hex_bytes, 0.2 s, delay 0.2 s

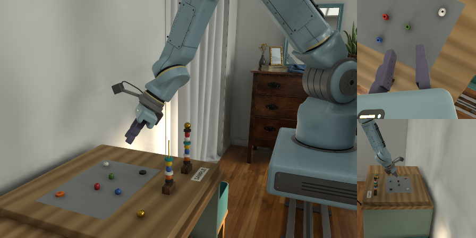R -126 249 753, -56 82 -12, -20 0 98, 32. Base. Camera 1144, 0 26 96, 100 -1 0

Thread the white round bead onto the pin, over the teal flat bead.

82993F9987DA7F883D8E6800800800
